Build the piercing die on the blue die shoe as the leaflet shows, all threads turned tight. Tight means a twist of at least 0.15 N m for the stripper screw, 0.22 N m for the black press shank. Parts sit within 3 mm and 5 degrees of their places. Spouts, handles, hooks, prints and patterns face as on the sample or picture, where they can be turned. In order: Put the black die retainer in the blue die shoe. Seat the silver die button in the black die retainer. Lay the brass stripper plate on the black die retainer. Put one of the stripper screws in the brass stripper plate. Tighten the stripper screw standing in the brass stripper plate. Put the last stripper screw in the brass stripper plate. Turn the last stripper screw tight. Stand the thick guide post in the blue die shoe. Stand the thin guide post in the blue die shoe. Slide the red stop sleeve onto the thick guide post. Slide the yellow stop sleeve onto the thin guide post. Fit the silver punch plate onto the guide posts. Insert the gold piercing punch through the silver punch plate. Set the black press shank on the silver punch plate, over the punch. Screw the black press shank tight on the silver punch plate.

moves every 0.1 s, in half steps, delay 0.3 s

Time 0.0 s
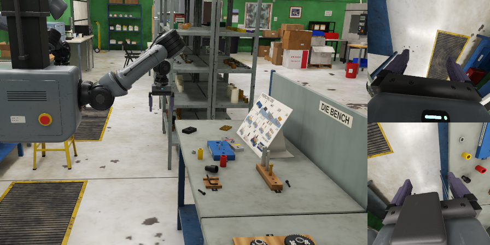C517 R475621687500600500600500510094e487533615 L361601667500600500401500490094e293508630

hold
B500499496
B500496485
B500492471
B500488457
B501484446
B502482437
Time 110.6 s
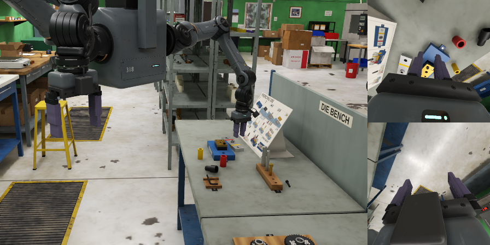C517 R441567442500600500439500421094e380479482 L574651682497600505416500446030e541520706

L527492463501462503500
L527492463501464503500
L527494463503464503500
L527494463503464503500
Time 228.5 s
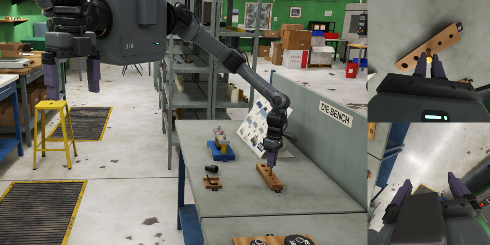C517 R441547442500600500439500421094e380459482 L602666626500600499437499423017e558555667

L485436526500512500500
L469446555500516500500
L454462579500522500500
L446472591499524502500
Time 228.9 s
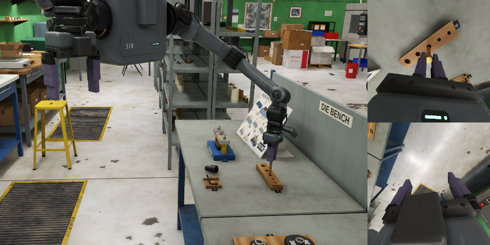C517 R441547442500600500439500421094e380459482 L601656628500600500433500425017e558548675

L447474594499524502500
L447474594500524500500
L445474595500524500500
L445476593499524502500
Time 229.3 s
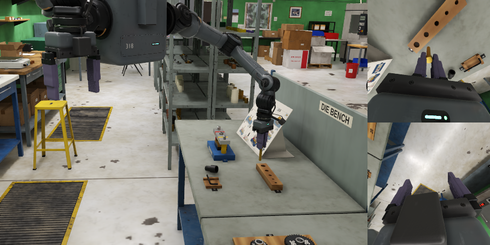C517 R441547442500600500439500421094e380459482 L591649644500600500423500436017e554538688

L448476592500524500500
L447476594500524500500
L446474596500524500500
L447474594500524500500
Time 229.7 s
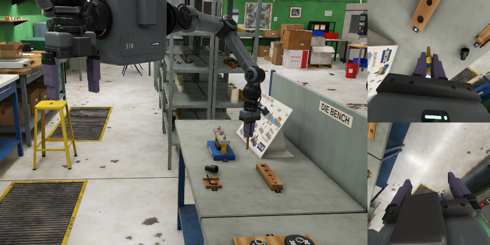C517 R441547442500600500439500421094e380459482 L579644665500600500413499451017e549519700

L445476593499524502500e484436505
L445476593499524502500
L448476592500524500500
L453482583500522500500
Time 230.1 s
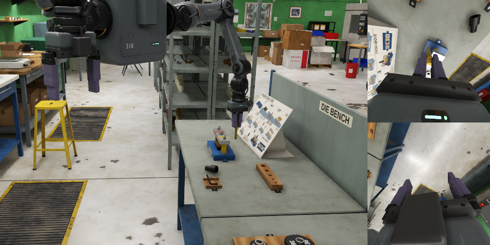C517 R441547442500600500439500421094e380459482 L566638688499600500404499471017e544497703

L462490569500518500500
L477504543500512500500
L487514521500508500500
L496512507
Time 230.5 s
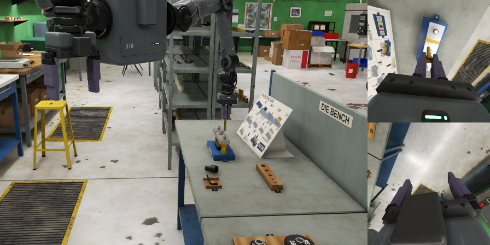C517 R441547442500600500439500421094e380459482 L556634705499600499401499485017e543490703

hold
L500500500
hold
hold
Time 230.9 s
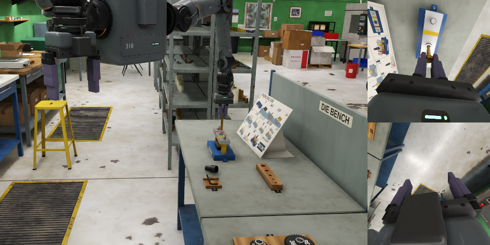C517 R441547442500600500439500421094e380459482 L554636709499600499400499490017e543491703

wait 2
L500508500502500501500
L500514500
L500516500
L502516501
L500514500500494500500
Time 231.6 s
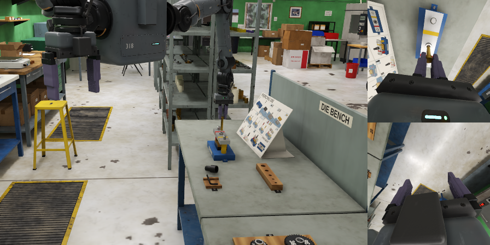C517 R441547442500600500439500421094e380459482 L554637709499600500400499490017e543493703

L500514500500488500500
L500520500500482500500
L500526500500474500500
L500530500500468500500
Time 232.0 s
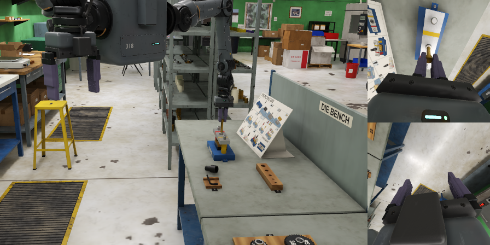C517 R441547442500600500439500421094e380459482 L554640709499600500401499488017e544495704

L500532500500466500500
L500534500500466500500
L500532500502466501500
L500526500502470501500
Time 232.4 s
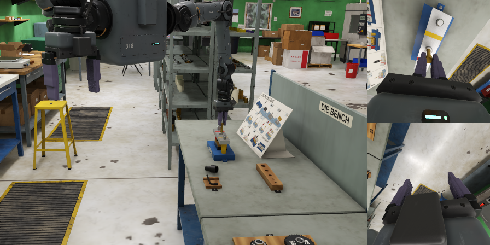C517 R441547442500600500439500421094e380459482 L554646709499600500406499467017e544503704

L500518500501474498500
L499512502501480498500
L500508500500488500500
hold
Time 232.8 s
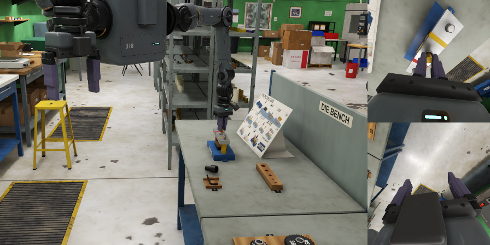C517 R441547442500600500439500421094e380459482 L554653709499600500416499445017e544508704

L500500500
hold
hold
L500500500500500500515
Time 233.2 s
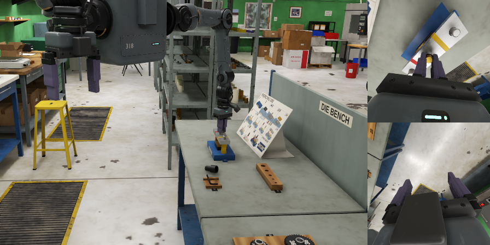C517 R441547442500600500439500421094e380459482 L554654709499600500421499439017e544510704

hold
hold
hold
hold
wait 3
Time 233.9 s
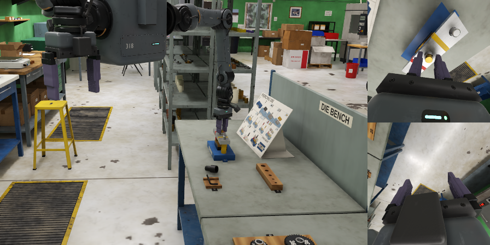C517 R441547442500600500439500421094e380459482 L554654709499600500421499439032e544510704

L500488500
L500472500498500499520
L499456496493498496500
L499446485487494489500
L493448458480492485500
L488460430477492482500
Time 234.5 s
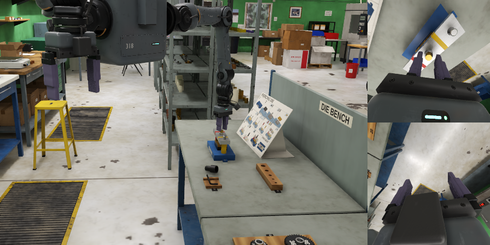C517 R441547442500600500439500421094e380459482 L554649708501600498421499439032e544504705

L481488411474492478500
L478512402474492476500
L478530402474492476500
L480540404475492475500
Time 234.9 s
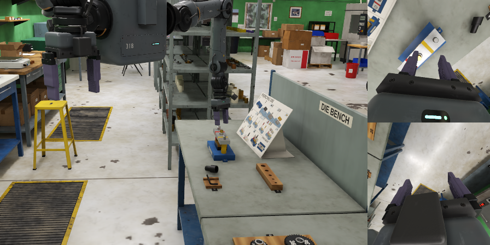C517 R441547442500600500439500421094e380459482 L552641695515597482425499434052e543497705

L479542406475490475500
L478542408475490475500
L482542409475490475500
L480542409475492473500
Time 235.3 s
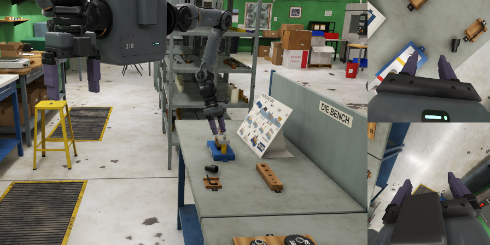C517 R441547442500600500439500421094e380459482 L547648674534588466429500429052e543515705

L481540411477492473500e466630469
L481540418479490474500
L487536432482492477500
L489534452485494482500
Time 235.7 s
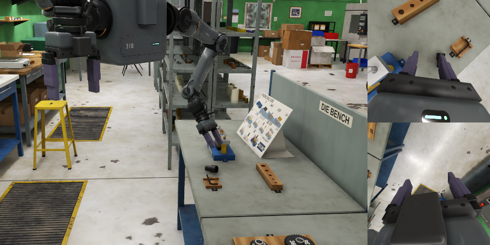C517 R441547442500600500439500421094e380459482 L543657656550574455433500425052e539535703

L496526473489496488500
L499518489494498494500
L501510498
hold
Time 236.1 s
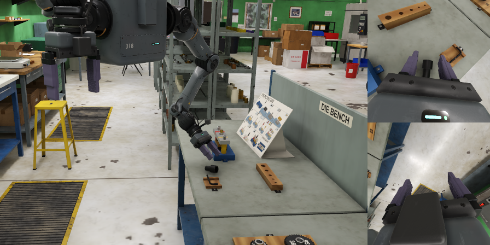C517 R441547442500600500439500421094e380459482 L540664643563559450438500422052e530558696

hold
hold
hold
hold
hold
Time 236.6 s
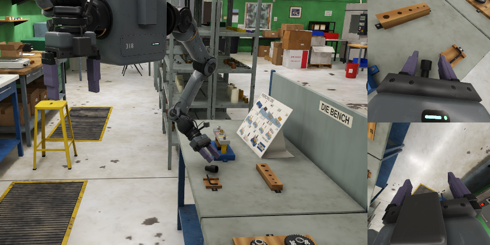C517 R441547442500600500439500421094e380459482 L540666643564558449438499422052e527563694

L502512501
L502528501501498498500
L501544498
L501554498
L502544501
L499528502
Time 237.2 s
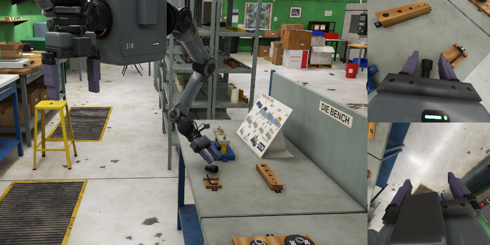C517 R441547442500600500439500421094e380459482 L541669643565557449438500421052e525565692

L499514502
hold
L500500500
L500500500500498500460
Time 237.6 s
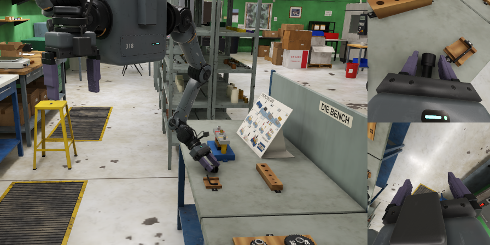C517 R441547442500600500439500421094e380459482 L541679642565557450439500421052e520571688

L500500500500498500460
L500500500500500500460
hold
L500500500500500500460
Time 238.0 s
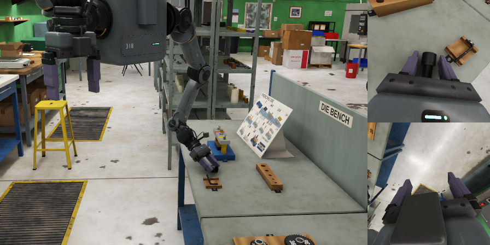C517 R441547442500600500439500421094e380459482 L541679642565557450439500421052e520572688

hold
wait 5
L500492500501502503500
L500482500504504506500
L501470503509508510500
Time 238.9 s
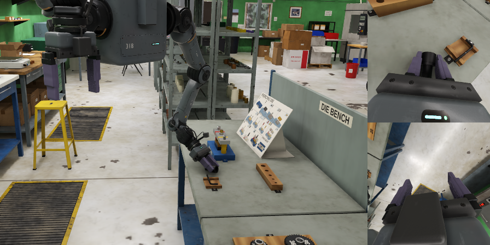C517 R441547442500600500439500421094e380459482 L541679643565557450439500421036e520572688

L498464506512512515500
L498460512517516518500
L499458516520518522500
L501460522520520522500
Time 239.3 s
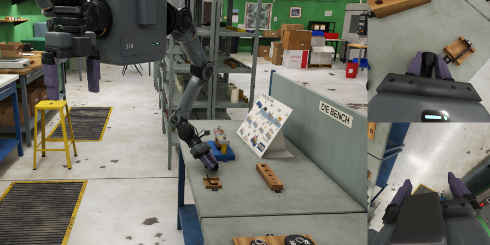C517 R441547442500600500439500421094e380459482 L541676643561562451437501423036e525566691

L502462526522520522500
L502464532523520520500
L503468535523520518500
L504472539525518519500
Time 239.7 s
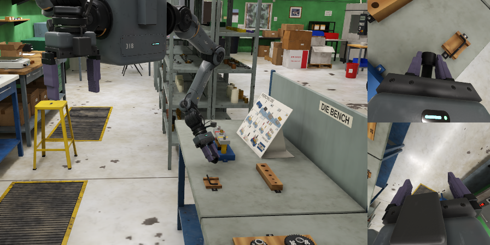C517 R441547442500600500439500421094e380459482 L540667646545577454427501431036e538548698

L505472542527518520500
L508474545528520518500
L509476547526520515500
L509478549526518515500
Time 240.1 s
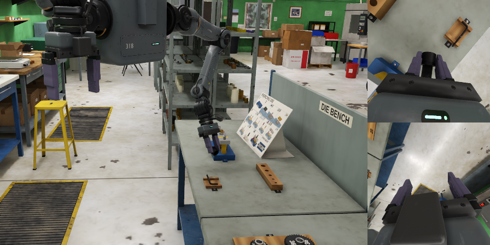C517 R441547442500600500439500421094e380459482 L541659654524591466417501444036e544525703

L509478549529518514500
L511480548530518512500
L511482550530518512500
L512482553530518512500
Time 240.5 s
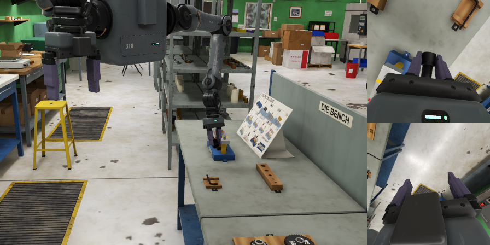C517 R441547442500600500439500421094e380459482 L542655664510597480411500455036e544516704

L512482553530518510500
L514482553531520508500
L514482553531520508500
L514482551530518506500
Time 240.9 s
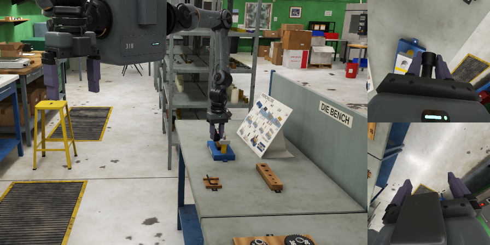C517 R441547442500600500439500421094e380459482 L544651674500600501405500468036e544511704

L512482551530518504500
L512480553532518505500
L514480553533518503500
L516480552531520502500
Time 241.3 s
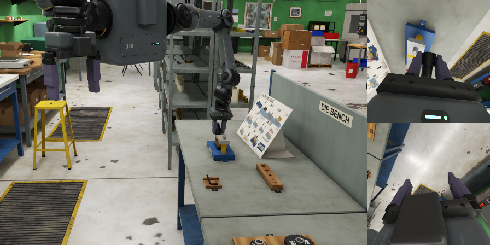C517 R441547442500600500439500421094e380459482 L547647686496597524402500483036e545512704

L516484552532520500500
L517492550532518498500
L514502545532518498500
L511514535528516499500
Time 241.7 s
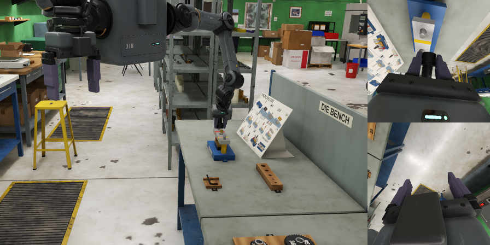C517 R441547442500600500439500421094e380459482 L550643698499588547400500497036e547515702

L509522524524514498500
L504518512518510498500
L501512504511506498500
hold
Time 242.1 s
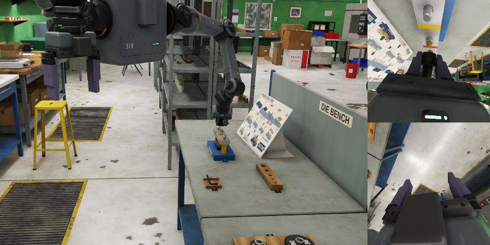C517 R441547442500600500439500421094e380459482 L553643707507576565401500511036e548525699

hold
L502500501500500500500
L500500500
hold
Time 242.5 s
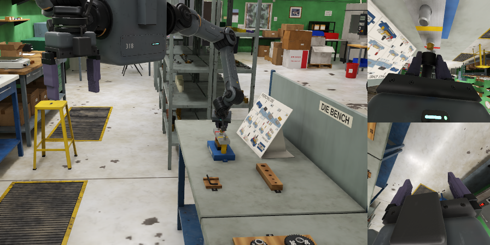C517 R441547442500600500439500421094e380459482 L554646709512569571401500516036e549532696

L500498500
hold
hold
L500506500499500502500
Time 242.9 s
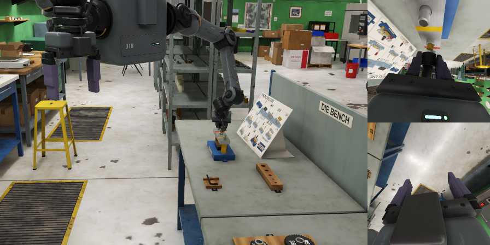C517 R441547442500600500439500421094e380459482 L554646709512569571401500516036e549532696

L501514503501500503500
L499516502501500503500
L500514500
L499514502
L499516502
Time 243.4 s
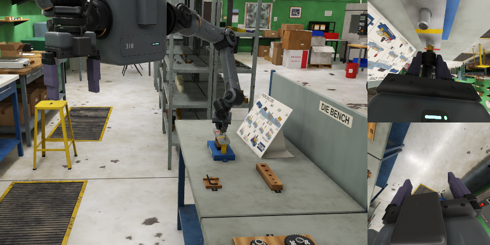C517 R441547442500600500439500421094e380459482 L554649709511569571401499516036e549534695

L500518500
L501514498
L500508500
L499502502
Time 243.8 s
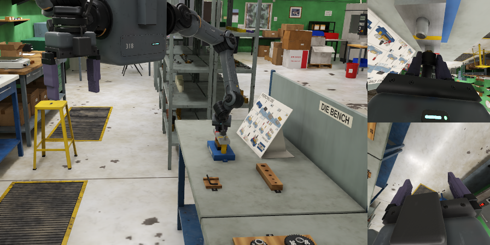C517 R441547442500600500439500421094e380459482 L554652710510569571401498516036e549537694

hold
hold
L499500502499500502514
hold
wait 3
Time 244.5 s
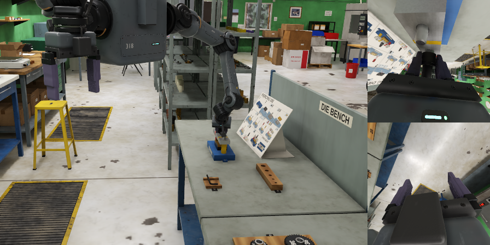C517 R441547442500600500439500421094e380459482 L554653709511570571401499516036e549537694

hold
hold
hold
L500500500497498501500
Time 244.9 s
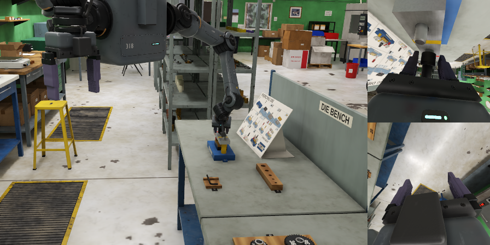C517 R441547442500600500439500421094e380459482 L554653710510570571401498516050e549537694

L500500500491496501500
L502498501483492501500
L499496502476490502500
L499494502470488502500
L500492500465486503500
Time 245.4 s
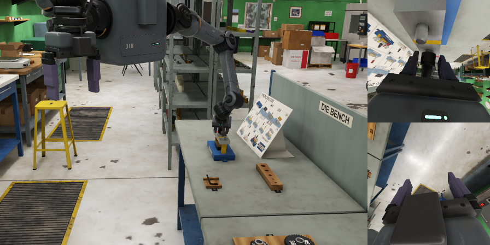C517 R441547442500600500439500421094e380459482 L554653709509572569401498515050e549535695

L500492500466484501500
L500492500466484501500
L498494499465486499500
L502492501465486497500
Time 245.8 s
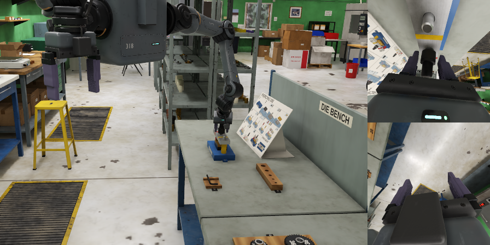C517 R441547442500600500439500421094e380459482 L554652710502585553400499506050e547522701

L500494500465486497500
L500500500467486497500
L501506498470486496500
L501510496472486497500
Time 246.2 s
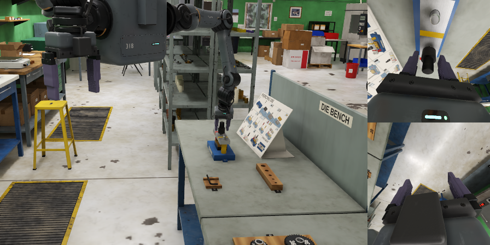C517 R441547442500600500439500421094e380459482 L554651710498596529400500494050e545510704

L501508498478490497500
L499504497486496497500
hold
hold
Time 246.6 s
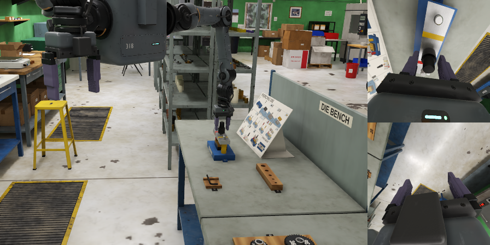C517 R441547442500600500439500421094e380459482 L554652709499600504401500483050e543507705

hold
L500500500500456500500
L500500500500414500500
L502500501500400500500
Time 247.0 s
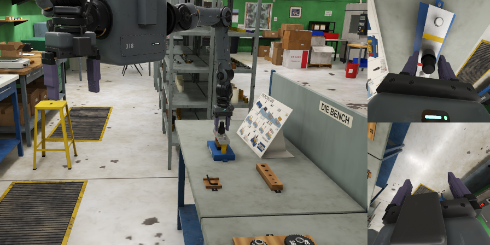C517 R441547442500600500439500421094e380459482 L554652709500600500402500482050e543507705

L500500500500400500500
L500500500500398500500
L500500500500398500500
L500500500500400500500
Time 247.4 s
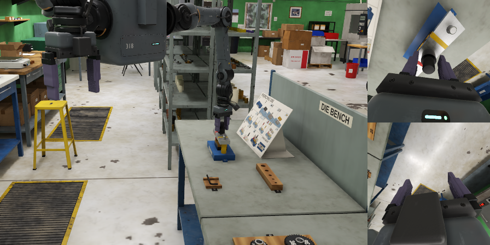C517 R441547442500600500439500421094e380459482 L554652709500600500423500436050e543507705

L500500500502400501500
L500500500502398501500e494502506
L500500500500398500500
L500500500501398498500
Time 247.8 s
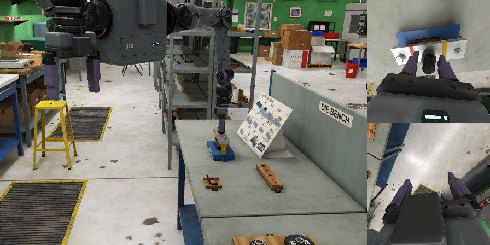C517 R441547442500600500439500421094e380459482 L554652709500600500498500400050e543507706

L499500502500400500500
L500500500500400500500
L500500500500400500500
L501500498500398500500
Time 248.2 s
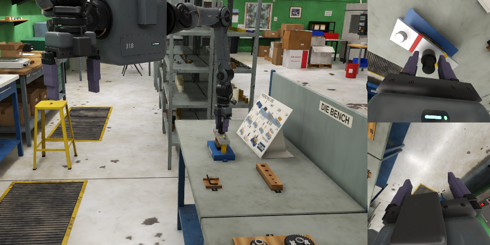C517 R441547442500600500439500421094e380459482 L554652709500600500561500421050e542507706

L500500500500398500500
L500500500500400500500
L500500500500400500500
L500500500500398500500
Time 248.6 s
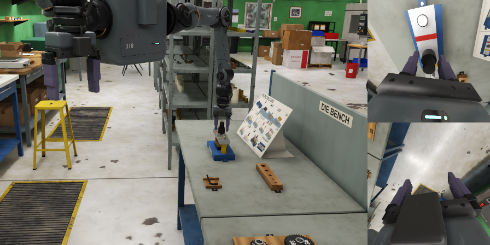C517 R441547442500600500439500421094e380459482 L554652709500600500600500495050e542507706

L500500500500398500500
L500500500500400500500
L500500500500400500500
L500500500500398500500
